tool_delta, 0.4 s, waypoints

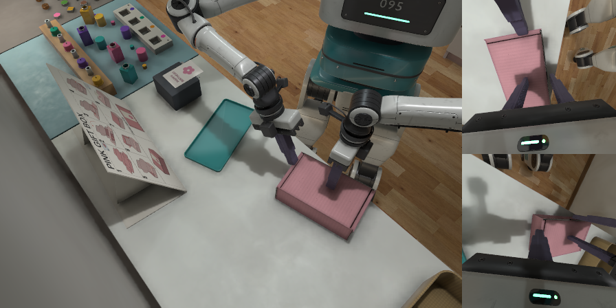R 128 834 526, 35 90 -26, 73 -44 -52, 0. L 240 831 469, -3 100 -4, 58 5 81, 58. Base. Camera 910, -4 84 55, 100 5 0

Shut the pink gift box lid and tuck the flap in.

R501494508502500501501 L500500503494501500499 B500500500
